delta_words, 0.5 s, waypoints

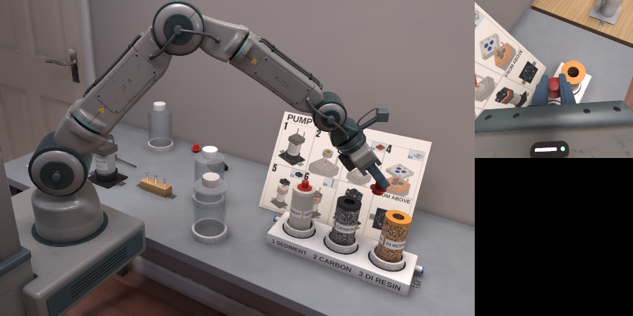R 362 461 868, 68 73 3, 5 -1 -100, 16. Base. Camera 1497, 2 44 90, 100 -6 0

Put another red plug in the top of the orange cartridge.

R right 38 down 17 near 37 cw 2 close 16
